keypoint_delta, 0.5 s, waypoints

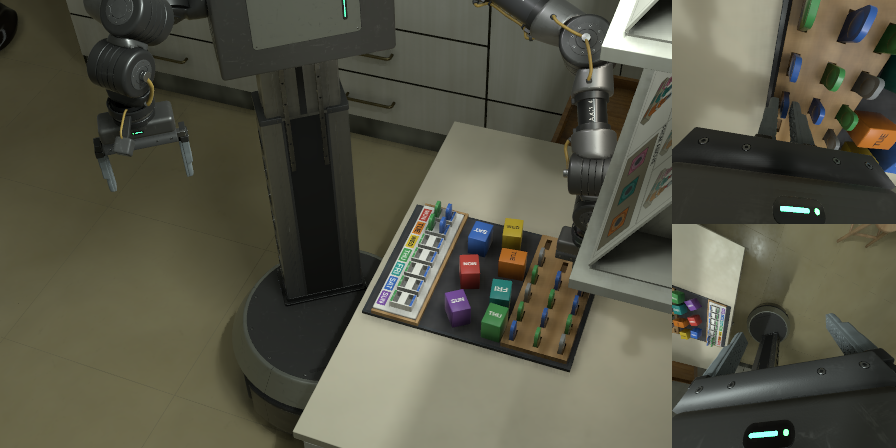R -368 1085 1187, 0 100 0, -98 0 -22, 110. L 374 1557 1328, 0 100 0, -92 0 39, 16. Base. Camera 1606, -5 71 70, 100 7 0

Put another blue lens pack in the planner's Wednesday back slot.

R500501501 L501501500514500494485499506 B500500499
